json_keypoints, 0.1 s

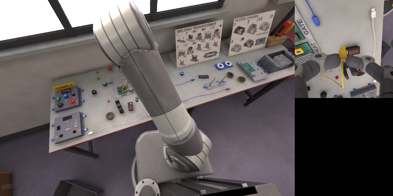R 479 120 147, -20 17 -96, -97 10 22, 7, tips 0 -17 158, 30 93 177, 0 13 160, -30 93 177. Base. Camera 6 148 852, 49 -7 -87, -13 -99 0
{"arm": {"points": [503.0, 99.6, 262.8, 491.8, 118.7, 144.0, 465.5, 121.4, 150.1], "thumb": [0.0, -17.2, 158.4], "index": [30.3, 93.1, 176.8], "middle": [0.0, 13.2, 160.4], "ring": [-30.3, 92.7, 176.7]}, "base": [0.0, 0.0, 0.000]}

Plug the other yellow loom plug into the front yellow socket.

{"arm": {"points": [520.2, 91.0, 258.4, 508.8, 127.7, 144.3, 489.2, 128.2, 148.2], "thumb": [0.0, -4.2, 150.4], "index": [30.3, 94.1, 176.8], "middle": [0.0, -5.8, 148.4], "ring": [-30.3, 93.7, 176.7]}}
